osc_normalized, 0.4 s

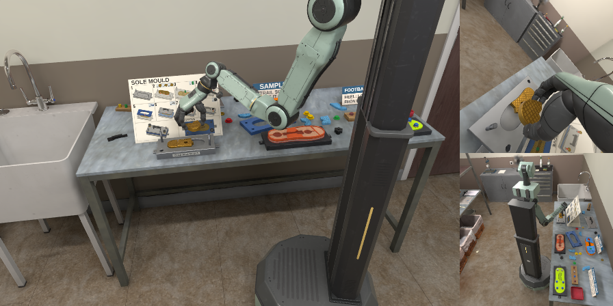R 593 -216 123, 4 -12 -99, 92 40 -1, 59, tips 20 15 149, 31 89 150, 8 97 150, -13 52 68. Base. Camera 216 1005 825, 14 -81 -57, -99 -15 -4

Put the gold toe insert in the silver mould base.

[-0.023, 0.021, -0.063, 0.005, -0.004, 0.439, 0.23, 0.000, 0.000, 0.000, 0.000, 0.000, 0.000, 0.000, 0.000, 0.000, 0.000, 0.000, 0.000, 0.000, 0.000, 0.000]
